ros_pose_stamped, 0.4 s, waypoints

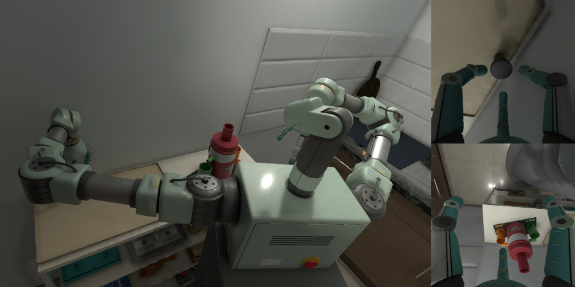R 340 -159 1147, 0 0 -100, 0 100 0, 142, tips 0 -82 147, 71 41 147, -71 41 147. L 391 652 934, 11 5 -99, 10 99 6, 63, tips 0 40 147, 35 -20 146, -34 -20 147. Base. Camera -342 305 1672, 78 -18 -60, -10 -98 17
right_pose: {position: {x: 0.3398, y: -0.1594, z: 1.1469}, orientation: {x: -0.001, y: -1.000, z: 0.000, w: 0.000}}
right_gripper: {position: 0.1421}
right_thumb: {thumb_x: 0.0000, thumb_y: -0.0818, thumb_z: 0.1467}
right_index: {index_x: 0.0707, index_y: 0.0408, index_z: 0.1467}
right_middle: {middle_x: -0.0707, middle_y: 0.0408, middle_z: 0.1467}
left_pose: {position: {x: 0.3907, y: 0.6524, z: 0.9339}, orientation: {x: 0.053, y: 0.997, z: 0.026, w: 0.052}}
left_gripper: {position: 0.0633}
left_thumb: {thumb_x: 0.0000, thumb_y: 0.0399, thumb_z: 0.1466}
left_index: {index_x: 0.0347, index_y: -0.0197, index_z: 0.1462}
left_middle: {middle_x: -0.0340, middle_y: -0.0196, middle_z: 0.1466}
base: {forward: 0.0000, left: 0.0000, turn_left: 0.000}

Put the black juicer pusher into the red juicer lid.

right_pose: {position: {x: 0.3395, y: -0.1596, z: 1.1470}, orientation: {x: -0.001, y: -1.000, z: -0.001, w: 0.000}}
left_pose: {position: {x: 0.3913, y: 0.6546, z: 0.9332}, orientation: {x: 0.052, y: 0.997, z: 0.029, w: 0.053}}
left_gripper: {position: 0.0638}
left_thumb: {thumb_x: 0.0000, thumb_y: 0.0400, thumb_z: 0.1466}
left_index: {index_x: 0.0350, index_y: -0.0197, index_z: 0.1462}
left_middle: {middle_x: -0.0342, middle_y: -0.0196, middle_z: 0.1466}
base: {forward: -0.0001, left: 0.0000, turn_left: 0.000}
